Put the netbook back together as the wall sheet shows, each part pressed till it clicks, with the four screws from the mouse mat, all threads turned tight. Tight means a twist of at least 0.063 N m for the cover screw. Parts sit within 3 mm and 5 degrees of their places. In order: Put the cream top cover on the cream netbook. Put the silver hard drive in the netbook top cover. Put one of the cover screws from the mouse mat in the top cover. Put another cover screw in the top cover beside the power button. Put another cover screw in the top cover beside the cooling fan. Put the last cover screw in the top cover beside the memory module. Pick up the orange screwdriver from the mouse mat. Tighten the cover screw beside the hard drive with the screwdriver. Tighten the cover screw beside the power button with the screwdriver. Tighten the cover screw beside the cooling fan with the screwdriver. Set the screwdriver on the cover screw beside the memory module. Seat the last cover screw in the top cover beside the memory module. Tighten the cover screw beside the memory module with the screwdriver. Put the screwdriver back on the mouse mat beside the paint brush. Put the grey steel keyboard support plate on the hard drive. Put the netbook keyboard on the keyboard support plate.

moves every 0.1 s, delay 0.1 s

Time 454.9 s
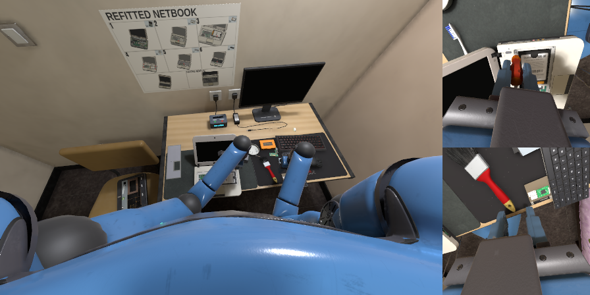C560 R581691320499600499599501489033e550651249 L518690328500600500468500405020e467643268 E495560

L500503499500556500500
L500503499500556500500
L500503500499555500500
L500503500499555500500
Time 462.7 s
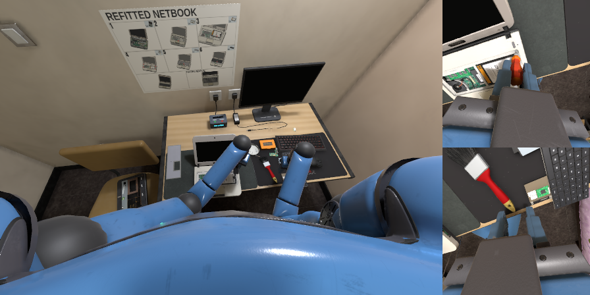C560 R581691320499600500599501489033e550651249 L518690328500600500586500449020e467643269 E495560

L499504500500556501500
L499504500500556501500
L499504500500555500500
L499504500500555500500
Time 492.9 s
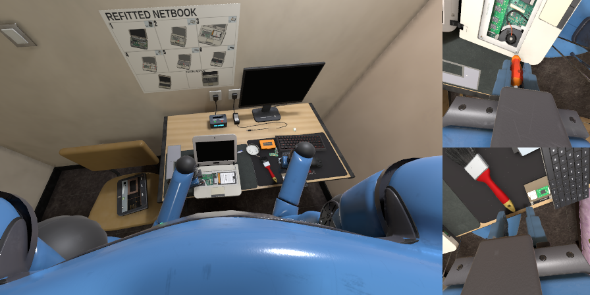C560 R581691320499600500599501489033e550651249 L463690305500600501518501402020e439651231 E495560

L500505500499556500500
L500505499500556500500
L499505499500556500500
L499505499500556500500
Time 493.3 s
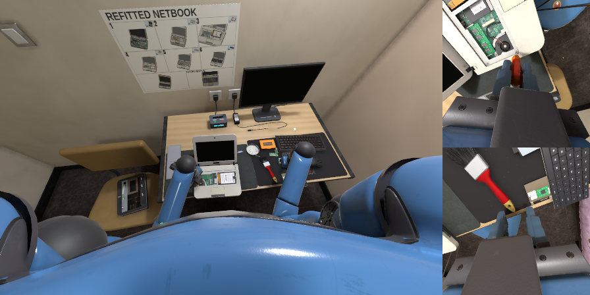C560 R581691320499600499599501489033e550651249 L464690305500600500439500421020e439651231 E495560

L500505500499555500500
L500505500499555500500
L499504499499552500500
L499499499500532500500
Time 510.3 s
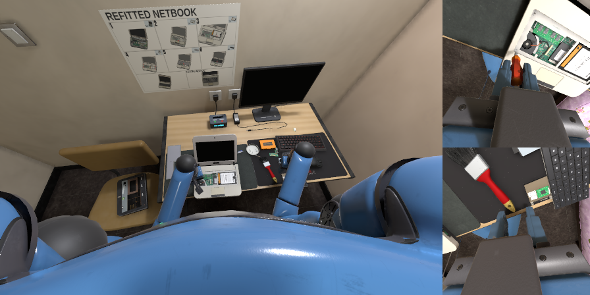C560 R581691320499600499599501489033e550651249 L464688305500600499591501542020e439651232 E495560

L500499500500446500500
L500499500500446500500
L500500500500445500500
L500500499501445500500
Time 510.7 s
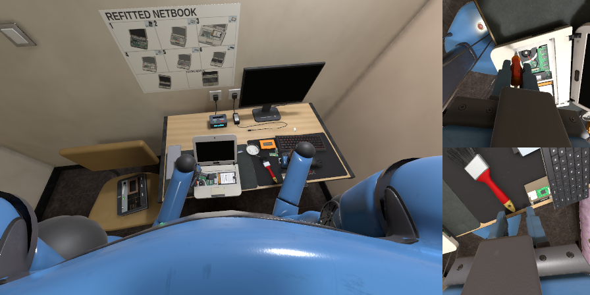C560 R581691320499600499599501489033e550651249 L464688305500600500530500596020e439651232 E495560

L500500500501445500500
L500500500500446500500
L500500500500446500500
L500500500500449500500
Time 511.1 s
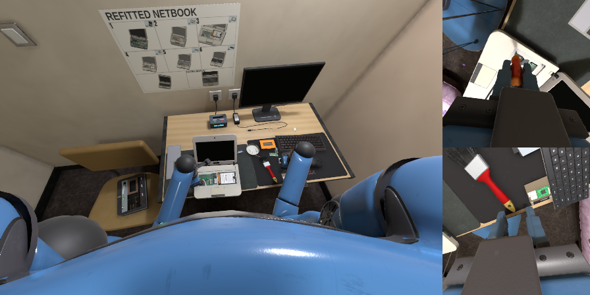C560 R581691320499600499599501489033e550651249 L464688305500600500449500586020e439651232 E495560

L500499500500468500500
hold
hold
L500500500500500500500
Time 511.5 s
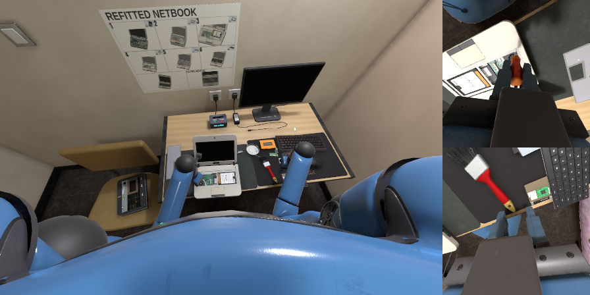C560 R581691320499600499599501489033e550651249 L464688305500600500414500551020e439651232 E495560

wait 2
L500502500
L500504499
L499505499
L499504500
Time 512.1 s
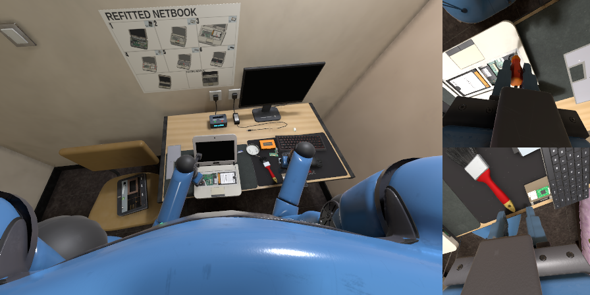C560 R581691320499600499599501489033e550651249 L464689305500600500414500551020e439651231 E495560

L500502500
hold
hold
L500503500
L500504500500504500500
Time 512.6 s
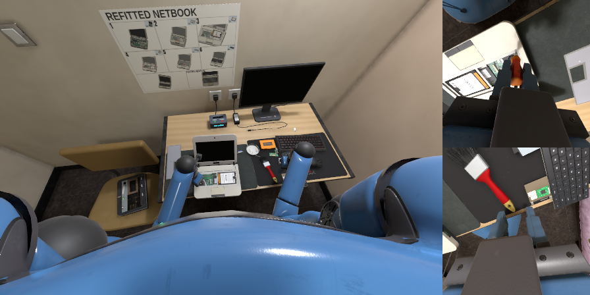C560 R581691320499600499599501489033e550651249 L463690305500600500414500551020e439651231 E495560

L500505500500523500500
L500505500500544500500
L500505500500553500500
L500505500499555500500
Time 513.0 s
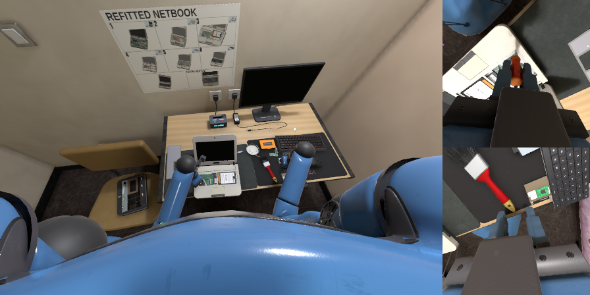C560 R581691320499600500599501489033e550651250 L463690305499600500436499577020e439651232 E495560

L500505500499555500500
L500505500499556500500
L500505499500556500500
L499505499500555500500
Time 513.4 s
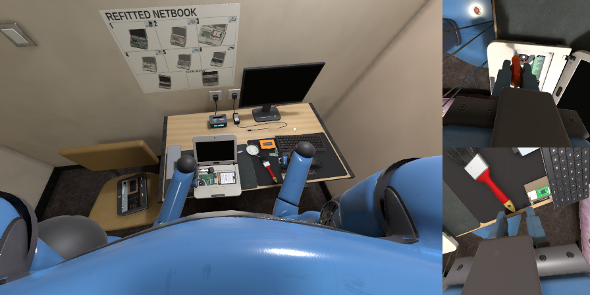C560 R581691320499600499599501489033e550651249 L464690305499600500514500599020e439651232 E495560

L499505500499555500500
L499505500499556500500
L499505500499555500500
L499505500499555500500
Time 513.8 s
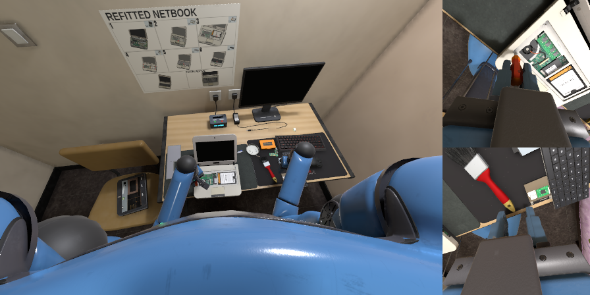C560 R581691320499600500599501489033e550651249 L464690305500600500583500555020e439651232 E495560

L499505500500556500500
L499504499500556500500
L499504499500555501500
L499505500500555501500
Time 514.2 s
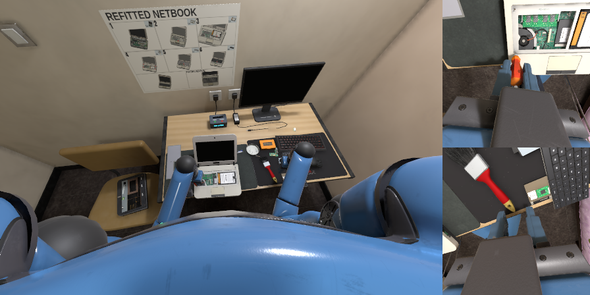C560 R581691320499600500599501489033e550651249 L464690305500600500597500475020e439651231 E495560

L499504500499556501500
L499504500500556501500
L499504500500555500500
L499504500500555500500
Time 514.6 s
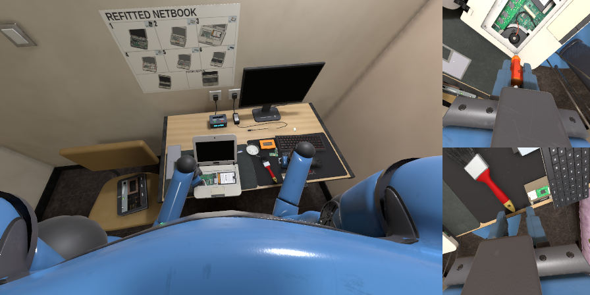C560 R581691320499600500599501489033e550651249 L464690305500600500547500412020e439651231 E495560

L499504500500555501500
L499504500500556501500
L499504500500556500500
L499504500500555500500
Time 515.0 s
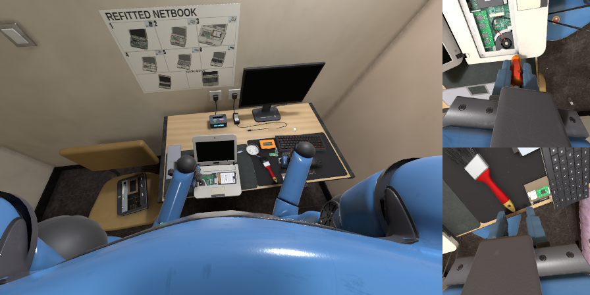C560 R581691320499600500599501489033e550651249 L464690305500600500466500406020e439651232 E495560

L500504500500555500500
L500504500500555500500
L500504500500556500500
L500503500500552500500
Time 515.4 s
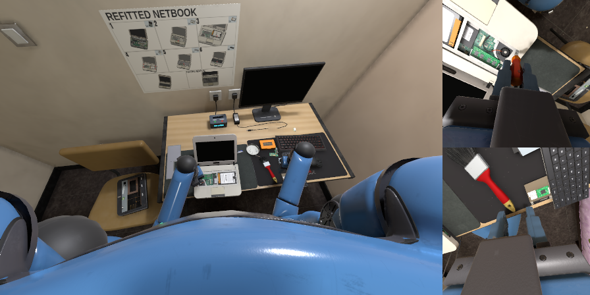C560 R581691320499600500599501489033e550651249 L464690305500600500407500462020e439651232 E495560

L500499500500532500500
L500494500500508500500
L499493500500479500500
L500497500500456500500
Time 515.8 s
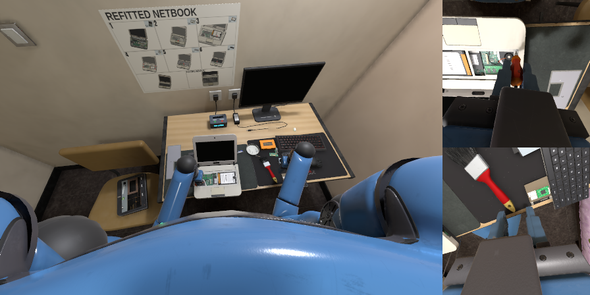C560 R581691320499600499599501489033e550651249 L464689305499600500400499509020e439651231 E495560

L500499500500447500500
L500500500500446500500
L500500500500446500500
L500500500500446500500
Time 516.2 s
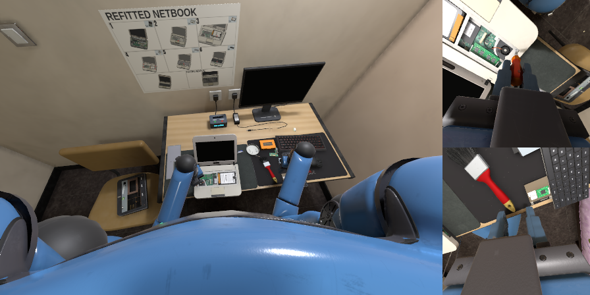C560 R581691320499600499599501489033e550651249 L464688305500600500421500439020e439651232 E495560

L500500500500445500500
L500500500500445500500
L500500500500446501500
L500500500500446501500
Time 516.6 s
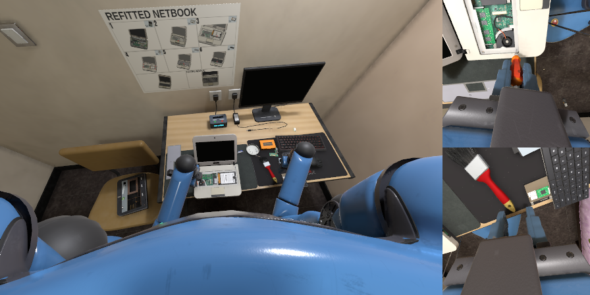C560 R581691320499600499599501489033e550651249 L464689305500600500492500400020e439651232 E495560

L500500500501445500500
L500500500501445500500
L500499500500446500500
L500499500500446500500
